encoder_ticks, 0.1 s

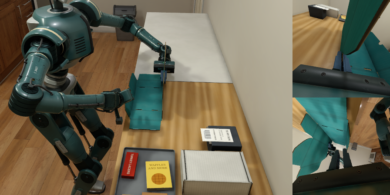R joints 87 78 -114 126 140 -28 66, 351 -148 962, 15 86 -50, -87 -13 -48, 12. L joints 55 53 -79 86 -33 49 -95, 479 133 908, 7 -93 -37, -100 -8 0, 2. Torso joints 420. Base. Camera 607 -1213 1673, -13 83 -54, 99 16 0
3034,2937,747,3476,3637,1735,2803,12,2677,2655,1154,3023,1673,2605,965,2,420,0,0,2048

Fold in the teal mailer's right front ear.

2966,2933,778,3475,3803,1666,2779,12,2685,2655,1147,3025,1661,2603,974,0,420,0,0,2048
